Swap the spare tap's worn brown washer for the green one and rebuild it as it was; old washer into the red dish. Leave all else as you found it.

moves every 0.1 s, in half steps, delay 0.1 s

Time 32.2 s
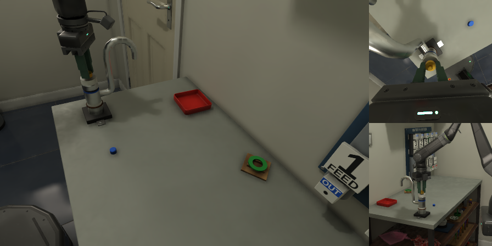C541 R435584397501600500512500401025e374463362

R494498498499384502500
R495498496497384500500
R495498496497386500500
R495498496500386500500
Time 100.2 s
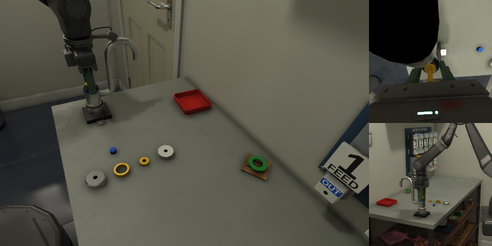C541 R435596397500600500550500413045e380468367

R498470499
R498448499
R498432499
R500424497
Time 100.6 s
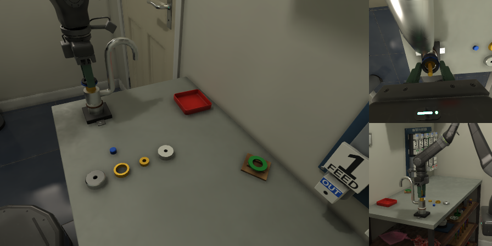C541 R435588397500600500550500413045e377466364

R502420494
R514430485
R532452471499500502500
R545476457498500503500
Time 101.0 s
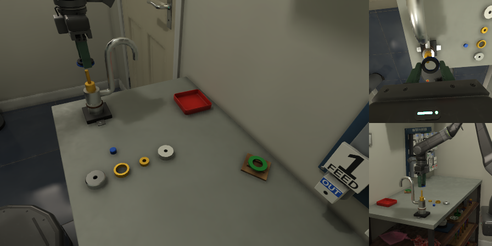C541 R437573394500600500550500413045e371461357

R553492450498500503500
R553498450
R553500450499500502500
R553504450498500503500
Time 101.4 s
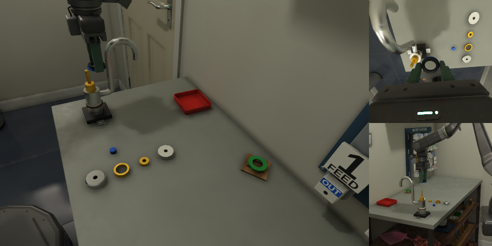C541 R449571384498600499550500414045e377462354

R553510450
R552518452496500502500
R548526453496500502500
R545538457
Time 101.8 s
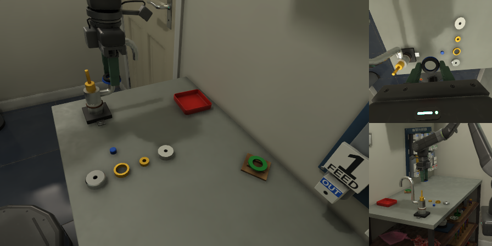C541 R461574373495600497550499413045e386466353

R540552460499500502500
R533564467
R525574477
R516580485
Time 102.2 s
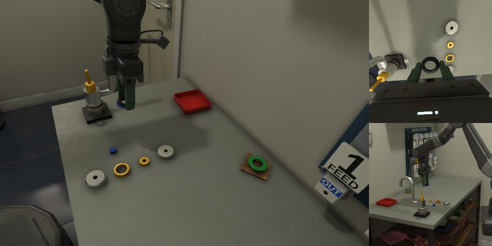C541 R469587365494600496550500414045e398473353

R507584490
R502586497500500497500
R500586500502500494500
R499578502505500494500
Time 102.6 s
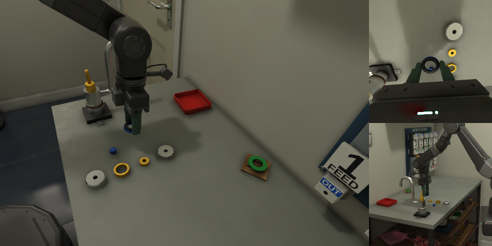C541 R472606364495600496550499413045e407482355

R499564502506500492500
R499548502506500492500
R497534500504500495500
R497520500
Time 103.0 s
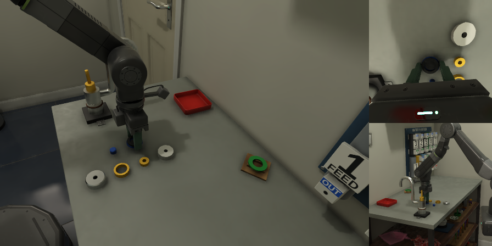C541 R472619364500600500550500413045e413488357

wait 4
R497500500500500500513
hold
hold
hold
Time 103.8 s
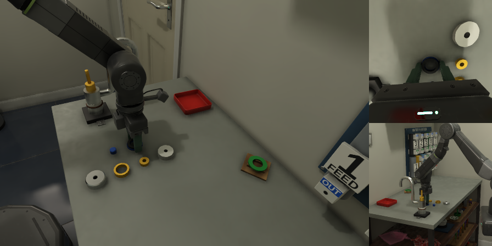C541 R472621364500600500550500413045e414490358

hold
hold
R498484499
R498458499
